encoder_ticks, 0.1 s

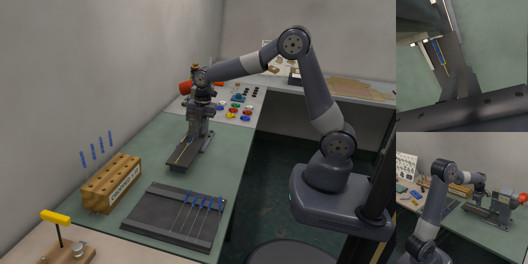R joints 7 39 75 0 66 85, 558 -62 126, 0 0 -100, -100 3 0, 18. Torso joints 462. Base. Camera 330 963 660, 20 -87 -46, -96 -26 6
2128,2494,2897,2045,2804,3013,18,462,0,0,2048

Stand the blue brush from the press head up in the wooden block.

2121,2577,2824,2046,2790,3018,18,462,0,0,2048
